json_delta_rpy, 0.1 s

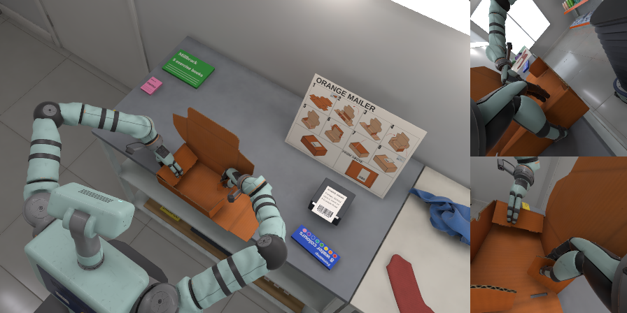R 564 -83 869, -23 32 -92, 60 79 13, 0, tips 13 36 104, 18 45 106, 3 45 105. L 497 114 868, -1 -8 -100, 1 100 -8, 65, tips 13 -5 105, 17 -81 105, 4 -83 106. Base. Camera 16 -489 2300, 40 27 -87, 57 -82 1

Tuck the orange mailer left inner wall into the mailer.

{"left": {"position": {"x": 0.4, "y": 0.8, "z": -2.2}, "rotation": {"roll": 0.2, "pitch": -0.3, "yaw": -0.4}, "grip": 0.76, "thumb": {"thumb_x": 0.0, "thumb_y": -1.3, "thumb_z": 0.0}}}
